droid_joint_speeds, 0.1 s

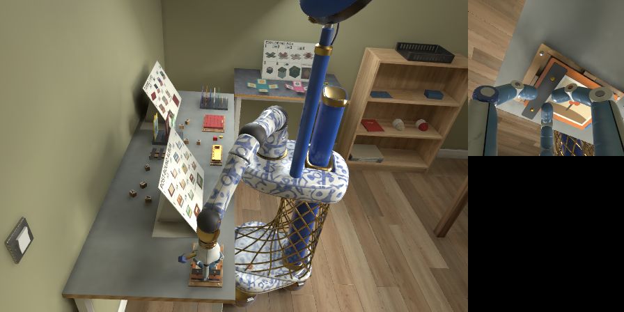R joints -78 68 -7 56 7 56 152, 218 594 40, 1 0 -100, 17 -98 0, 20, tips 0 -22 133, 13 10 132, -13 9 132. Torso joints 592. Base. Camera 67 1292 1060, 10 -80 -59, -98 -17 7

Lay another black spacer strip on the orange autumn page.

[0.00, 0.06, 0.00, -0.01, 0.01, -0.05, 0.00, 0.96, 0.000, 0.000, 0.000, 0.000, 0.000, 0.000, 0.000, 0.000, 0.000, 0.000, 0.000, 0.000, 0.00]
